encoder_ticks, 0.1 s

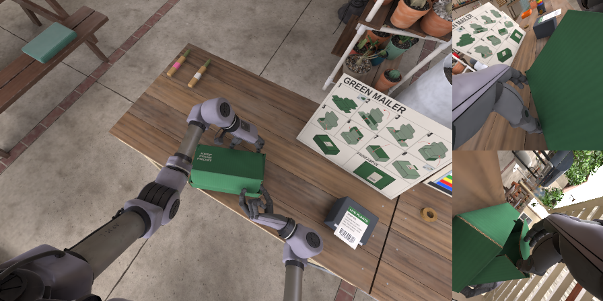R joints -19 -1 87 -81 74 -28, 360 -28 126, 83 56 9, -56 83 -2, 41, tips 16 20 124, 23 78 126, 5 74 126, -11 40 66, -27 38 59. L joints 27 -3 63 -145 87 107, 517 39 70, -13 -2 -99, -24 97 1, 88, tips 15 4 124, 25 -99 125, 5 -99 126, -11 -40 66, -27 -38 59. Torso joints 684. Base. Camera 213 17 811, 34 11 -93, 31 -95 0
1833,2031,3042,1124,2886,1733,41,16,20,124,23,78,126,5,74,126,-11,40,66,-27,38,59,2358,2017,2762,394,3039,3263,88,15,4,124,25,-99,125,5,-99,126,-11,-40,66,-27,-38,59,684,0,0,2048

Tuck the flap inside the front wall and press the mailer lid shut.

1833,2024,3036,1140,2859,1672,52,14,11,124,23,76,125,5,77,125,-11,40,65,-27,38,59,2355,2017,2766,393,3040,3266,89,18,6,124,25,-98,126,5,-98,126,-11,-40,66,-27,-38,59,684,0,0,2048
